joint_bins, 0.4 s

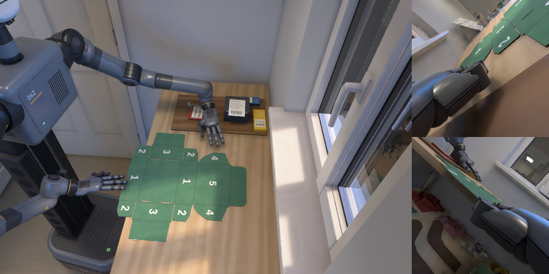R joints 0 53 -88 106 -79 -51 117, 241 -56 770, 37 19 -91, 81 41 41, 43, tips 61 91 68, 34 146 93, 6 154 101, -22 144 97. L joints 26 32 -1 50 88 -69 -97, 607 335 795, 25 -23 -94, -37 87 -31, 41, tips 61 -91 68, 33 -143 97, 6 -153 102, -22 -144 97. Torso joints 741. Base. Camera 818 -642 1896, -16 65 -74, 97 24 0

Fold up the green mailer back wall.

128 126 128 124 127 129 131 117 125 128 127 128 128 128 128 132 123 128 127 129 128 128 128 128 128 128 128 109 130 128 128 128 128 128 128 128 128 128 128 128 128 128 128 128
